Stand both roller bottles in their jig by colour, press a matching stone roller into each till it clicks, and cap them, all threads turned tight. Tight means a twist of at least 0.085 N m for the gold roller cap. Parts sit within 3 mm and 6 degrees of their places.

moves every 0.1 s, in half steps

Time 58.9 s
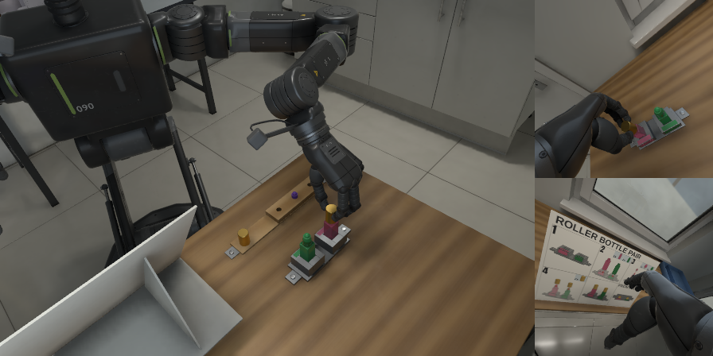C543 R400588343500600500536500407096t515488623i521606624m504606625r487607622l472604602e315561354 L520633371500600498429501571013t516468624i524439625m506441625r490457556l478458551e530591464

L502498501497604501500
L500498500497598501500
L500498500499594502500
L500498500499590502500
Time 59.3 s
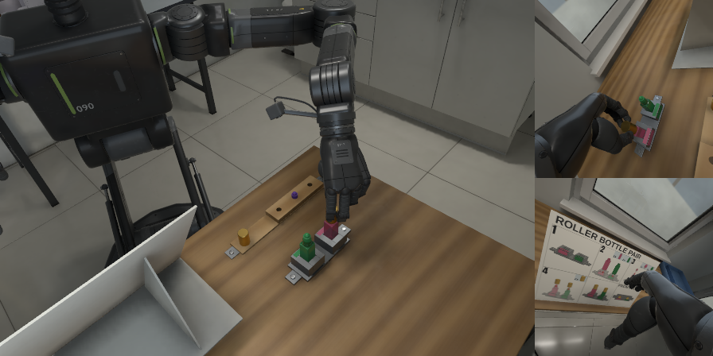C543 R400588343500600500536500407096t515488623i521606624m504606625r487607622l472604602e315561354 L520633371498600499498501600013t516468624i524439625m506441625r490457556l478458551e530590473

L500498500499590502500e501500482
L498498499499592502500t500481494
L498498499500600500500
L498498499500608500500
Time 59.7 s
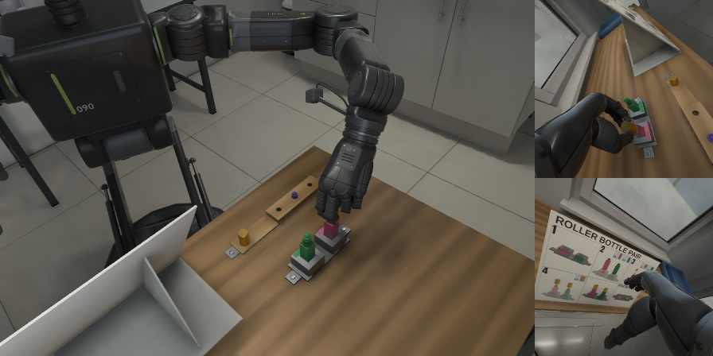C543 R400588343500600500536500407096t515488623i521606624m504606625r487607622l472604602e315561354 L520633371498600500559501581013t516468624i524439625m506441625r490457556l478458551e530591467

L498498499500614500500
L496500500500614500500t500482494m500507497e485508383
L496500500500616500500
L496500500501616498500t499484494i498511496
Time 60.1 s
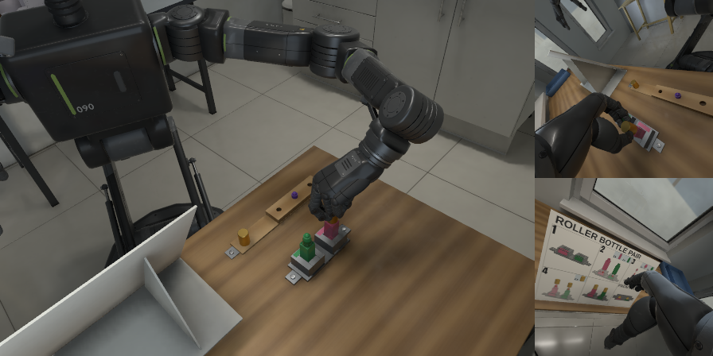C543 R400588343500600500536500407096t515488623i521606624m504606625r487607622l472604602e315561354 L520633370497600501599502515013t516468624i524439625m506441625r490457556l478458551e527593446

L496498500501604498500
L497498501503584499500t500484495m500506498e465486415
L497498501501570498500t501482494i498511496m500507497e473464437
L497500501501564498500t501479493i498513496m500508497e475440449
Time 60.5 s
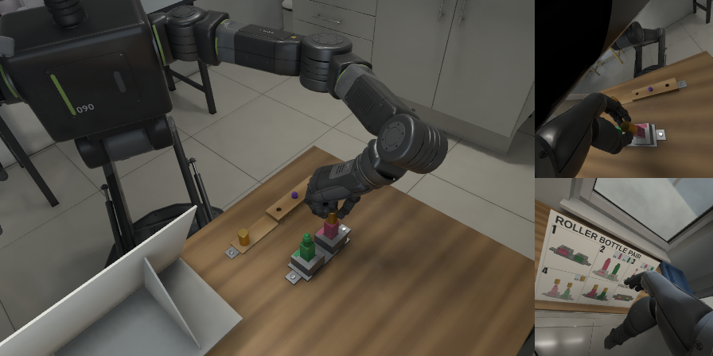C543 R400588343500600500536500407096t515488623i521606624m504606625r487607622l472604602e315561354 L519633370498600502593503464014t515468624i524439625m506441625r490457556l478458551e521590429

L496500502499566497500e474426451
L499498502501572498500t501480493e465428450
L499498502501574498500t501482494i497512495e463440457
L499498502501572498500t501484495i497511496m500507497e468454464
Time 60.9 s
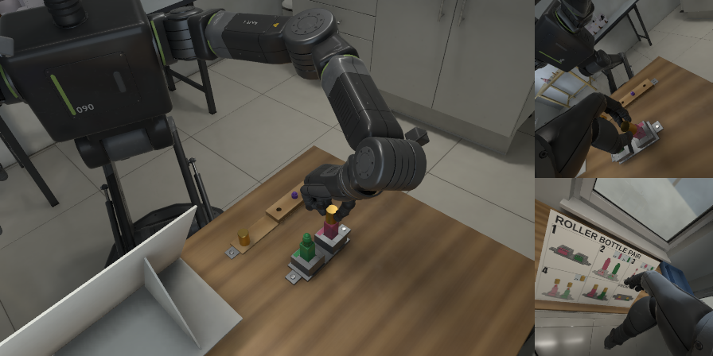C543 R399588343500600500536500407096t515488623i521606624m504606625r487607622l472604602e315561354 L519633370500600503561502421013t515468624i524439625m506441625r490457556l478458551e515576420

L498498503500568500500t501485495e477466477
L498498503500548500500i498510496
L499498502500522500500m500506497
hold
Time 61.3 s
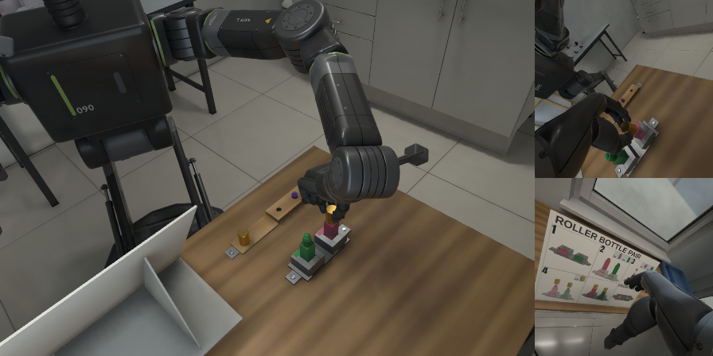C543 R399588343500600500536500407096t515488623i521606624m504606625r487607622l472604602e315561354 L519633370501600503537502407014t515468624i524439625m506441625r490457556l478458551e513572418

Lt502482494i498511496m500507497
Lt502480494i498512496m500508497
Lt501488497i499507498m500505498
L497498501500496500500t500498500i500501500m500501500
L499498502500486500500t500501500i500499500m500499500
L499500502500464500500t500502500i499499500m500498500
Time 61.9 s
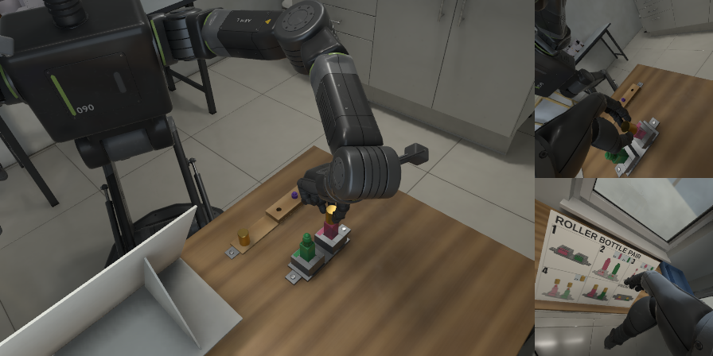C543 R399588343500600500536500407096t515488623i521606624m504606625r487607622l472604602e315561354 L519633370501600503541502409016t515470624i525438626m506440625r490457556l478458551e512572417

L501500503498438499500t500502499i499498499m500498499e512508514
L501500503498412499500t500502500i500498500m500498500
L502496504498396499500t500505500i500495500m500494500r500501502l500501502
L502498504500390500500t500503500m500494500r500503504l500501503e541504567
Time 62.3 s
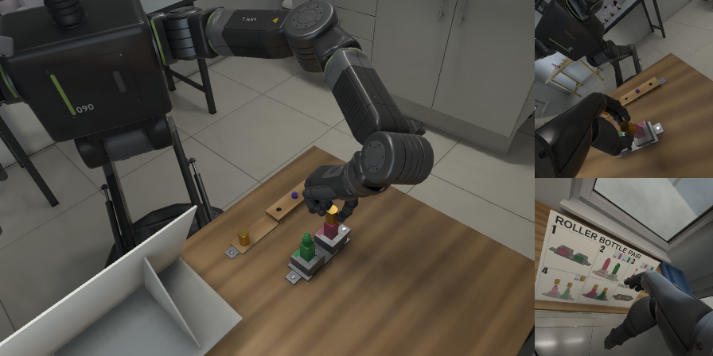C543 R399588343500600500536500407096t515488623i521606624m504606625r487607622l472604602e315561354 L520634370500600502582501443022t515473624i524435625m506436625r490457557l478458551e517574424

L501496503499388502500r500502506l501502506
L501494503497388501500r500501504l501501503
L500494504498388499500l501502503
L498494503498390499500r500500502l501501503
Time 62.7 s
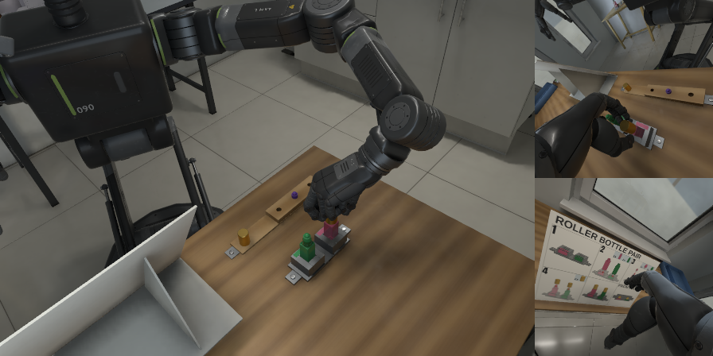C543 R400588343500600500536500407096t515488623i521606624m504606625r487607622l472604602e315561354 L520634370499600502600501508028t515474624i524432625m506432625r490460562l478460556e526574443

L496496502498390499500r500500502
L498496503498388499500r500500502l500500502e517500611
L496496502496394500500r500500502
L495496501496404500500r500500502l500500501e499492574
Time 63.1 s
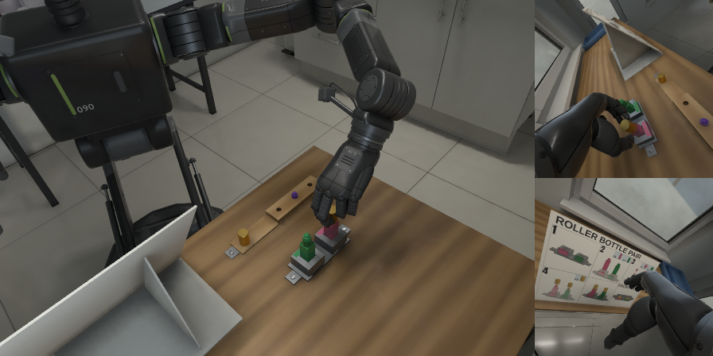C543 R400588343500600500536500407096t515488623i521606624m504606625r487607622l472604602e315561354 L520633371499600501560500580028t515475624i524432625m506432625r490460565l479461559e530574464

L495496501498416499500
R497498501 L495496501498422499500
L495498501500424500500e501506526
L495496501500424500500e503518514
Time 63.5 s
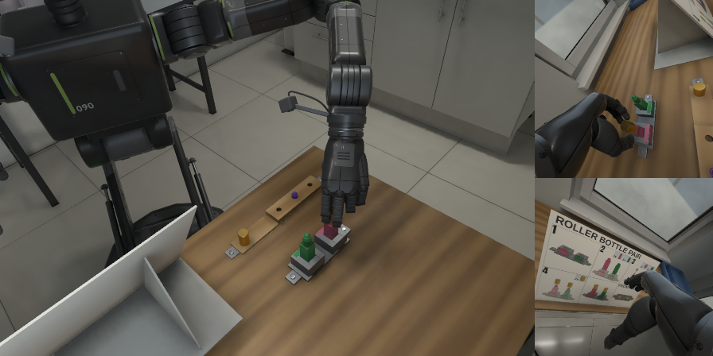C543 R400588343500600500536500407096t515488623i521606624m504606625r487607622l472604602e315561354 L520634371499600500509500600028t515475624i524432625m506432625r490460566l479461560e529573472

L497496501500420500500e505522499
L497496501501416498500
L497496501501410498500
L497496498501402498500
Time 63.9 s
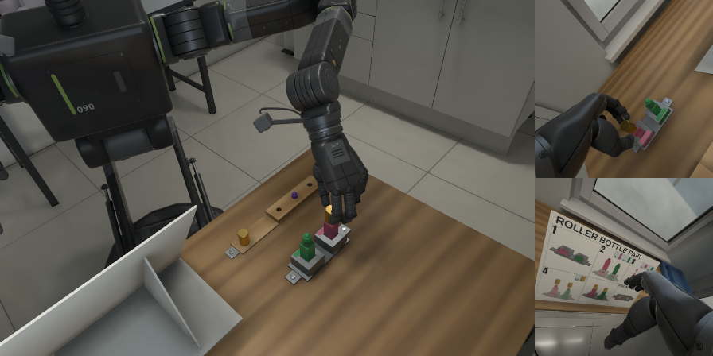C543 R400588343500600500536500407096t515488623i521606624m504606625r487607622l472604602e315561354 L519633371499600500454500589028t515475624i524432625m506432625r490460566l479461560e530574469

L497498498500392500500e492470413
L497498498501388498500
L498498499501388498500e474466388
L498498499503388499500
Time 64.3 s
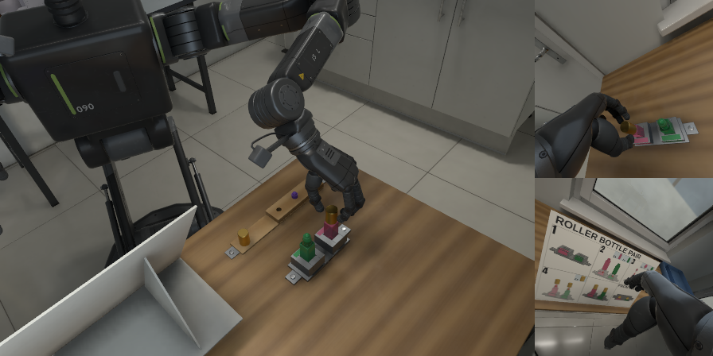C543 R400588343500600500536500407096t515488623i521606624m504606625r487607622l472604602e315561354 L519633371500600499406500535028t515475624i524432625m506432625r490460566l479461560e527569451

L497498501503390499500
L497498501503404499500e469492416
L499498502503424499500
L499496502502456501500
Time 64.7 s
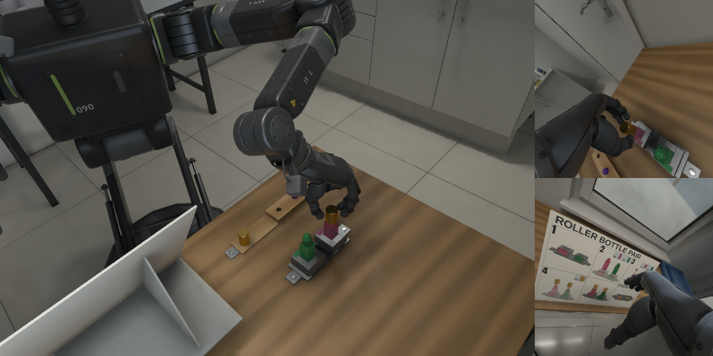C543 R399588343500600500536500407096t515488623i521606624m504606625r487607622l472604602e315561354 L519633370500600499403500475028t515475624i524432625m506432625r490460566l479461560e522567435

L498498503502482501500
hold
L499498502
hold
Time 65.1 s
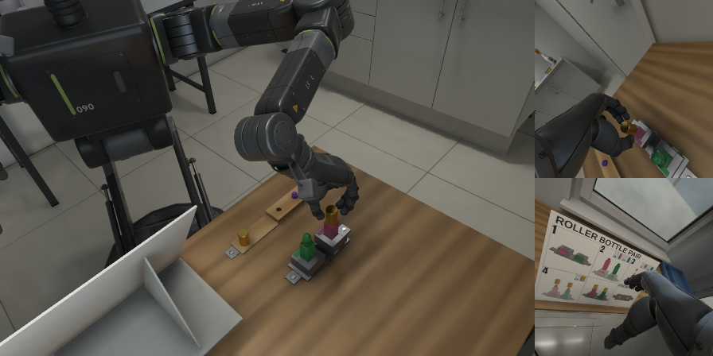C543 R399588343500600500536500407096t515488623i521606624m504606625r487607622l472604602e315561354 L519633371500600500407500462028t515475624i524432625m506432625r490460566l479461560e521567433

L497498501500502500500t500496500i500505500m500504500
L499498502500504500500
L499498502500506500500i500505500m500504500
L499498502500508500500t500497500i500505500m500504500
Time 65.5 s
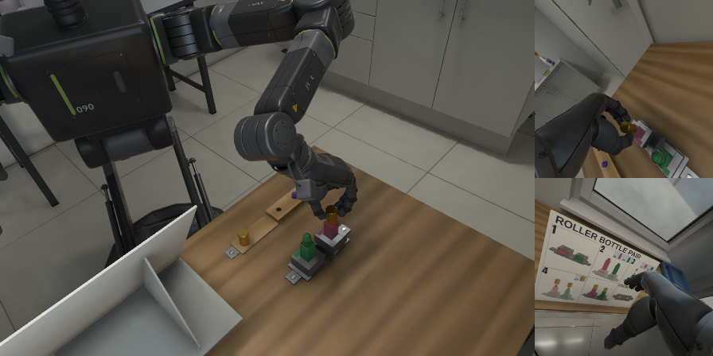C543 R399588343500600500536500407096t515488623i521606624m504606625r487607622l472604602e315561354 L519633370500600500406500465019t515471624i524437625m506436625r490460566l479461560e521567433

L499496502500508500500m500504500
L499496502500508500500t500497500i500501500
L499498502500520500500t501490497i499505498m500504498r500500499l500500499
L499498502500542500500t503478492i498511496m500509496r500500497l501500497
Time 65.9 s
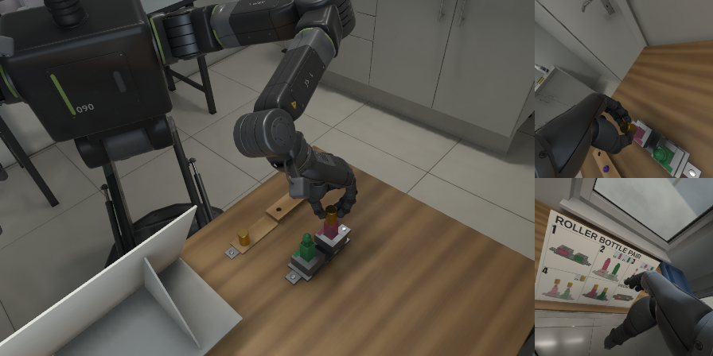C543 R399588343500600500536500407096t515488623i521606624m504606625r487607622l472604602e315561354 L519633371500600500403500476015t515469624i524439625m506439625r490460565l479461559e522567435

L498498503500568500500t504470487i497516494m500513493e520498552
L498496503497590501500t503472488r500500497l501499497
L498496503497604501500t502471488i497517494m499514494r500500497l501500497
L498498503500608500500t502472488l500500498e525520604
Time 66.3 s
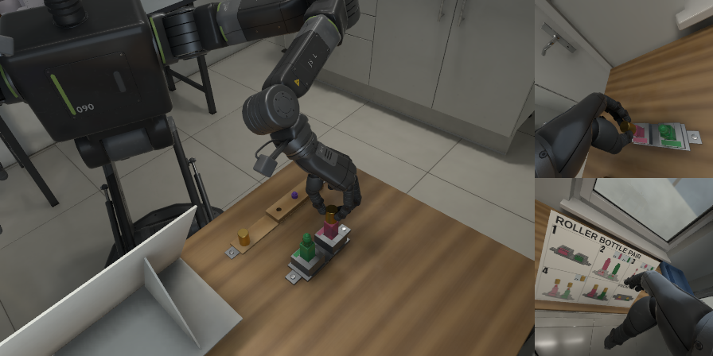C543 R399588343500600500536500407096t515488623i521606624m504606625r487607622l472604602e315561354 L519633371500600500407500537013t515467623i524439625m506439625r490460561l479461555e527569449

L498498503500610500500t502474489i497516494m499513494r500500497l500500498
L498498503500612500500t502476491i498514495m500512495l500500498
L500496504499606502500t501479492i498513495m500510495r500499497l500499498
L501496503497596501500t501481493i498512496m500509496l500499498e505522561
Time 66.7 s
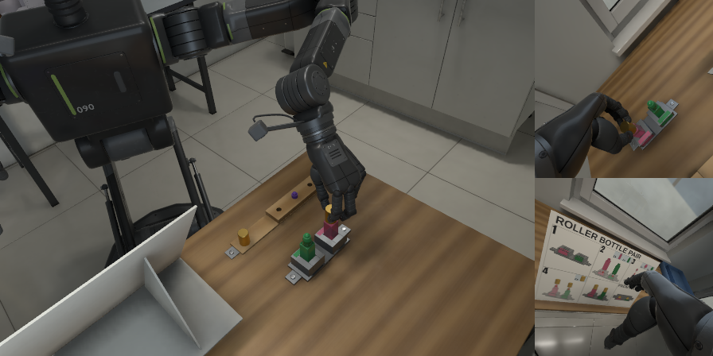C543 R400588343500600500536500407096t515488623i521606624m504606625r487607622l472604602e315561354 L519634371500600501449499586013t515468624i524440625m506439625r490460559l479460553e530574467

L501498503497588501500t501484495i498510497m499508497r500499498
L499498502499584502500t501485495i498509497m500507497r500499498l500499499
L499498502501582503500m500507497l500499499
L500498500499582502500r499499499l500499499
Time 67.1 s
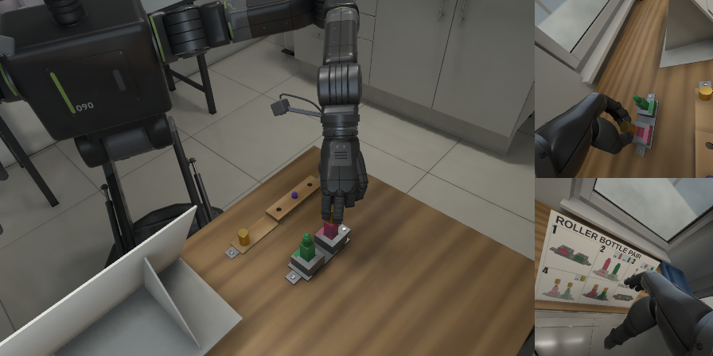C543 R400588343500600500536500407096t515488623i521606624m504606625r487607622l472604602e315561354 L519634371500600501512499599014t515468624i524440625m506439625r490458556l478459551e530577472

L500498500499584502500t501484495r499498499e502522473
L501498503500588500500t501482494i498510496m500508497e503528460
L499498502500596500500
L500498500500604500500
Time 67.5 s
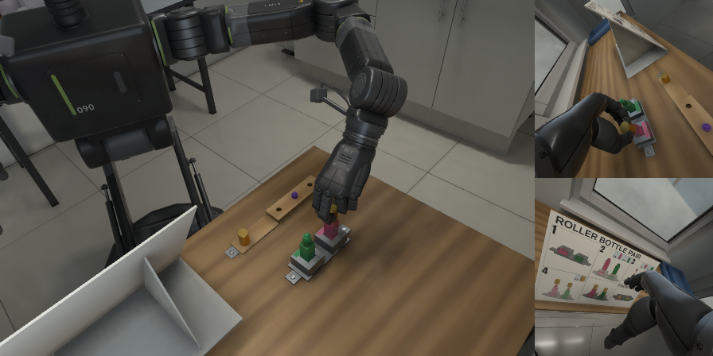C543 R400588343500600500536500407096t515488623i521606624m504606625r487607622l472604602e315561354 L520634371500600500568500573014t515468624i524440625m507439625r490457556l478458551e530581465

L500498500500608500500t501480493i498511496m499509496
L500498500500610500500
L497498501500610500500e476500389
L497498501500612500500t501480493e466492386
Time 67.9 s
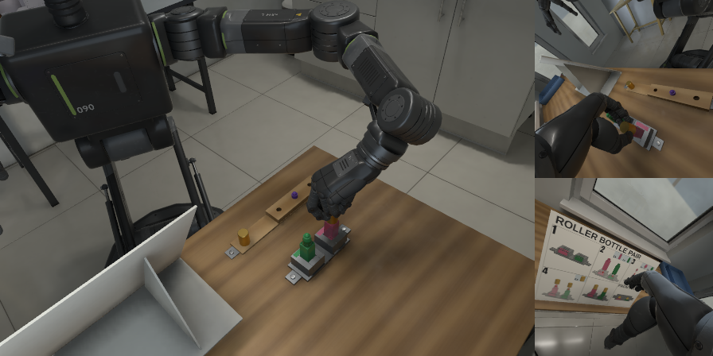C543 R400588343500600500536500407096t515488623i521606624m504606625r487607622l472604602e315561354 L520634371499600500600501507014t515468624i524440625m506439625r490457556l478458551e528582446

L498498499501612498500
L498498499501610498500e455492400
L498498499499608497500
L500498500499606497500e459474433
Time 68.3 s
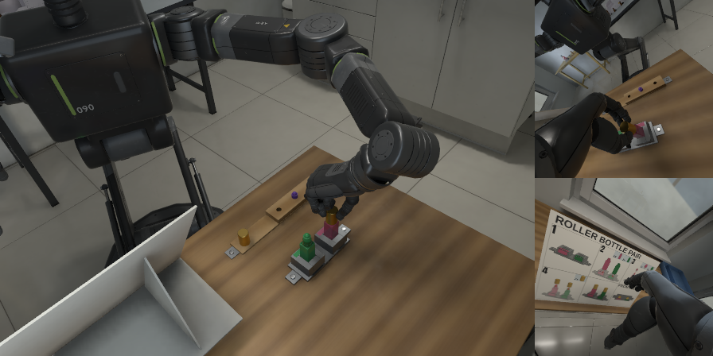C543 R400588343500600500536500407096t515488623i521606624m504606625r487607622l472604602e315561354 L520634371499600499578501437013t515468624i524440625m506439625r490457556l478458551e520581427

L499498502500598496500e462456447
L499496502500582496500e469454462
L499498502501556498500
hold
